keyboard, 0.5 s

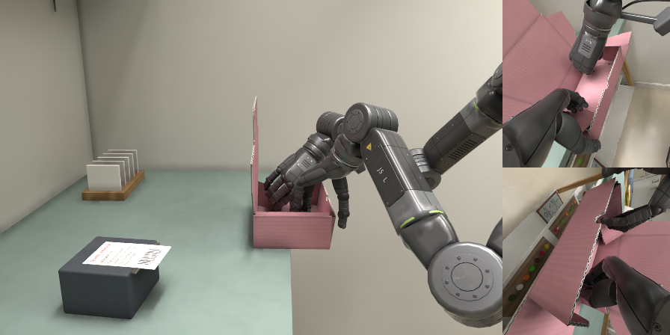R 61 375 1003, -55 76 34, -37 13 -92, 0, tips 14 41 124, 20 54 126, 3 50 124, -12 48 119, -28 51 109. L 142 344 835, 3 100 -3, 74 -5 -67, 68, tips 15 -5 125, 21 -88 126, 4 -89 125, -12 -91 121, -26 -86 110. Base. Camera 1200, 0 28 96, 100 1 0

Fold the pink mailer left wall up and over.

L> a4 f1 s18 e18 z3 thumb 0 -2 0 index 0 -1 0 middle 0 1 0 ring 0 -1 0 little 1 1 0
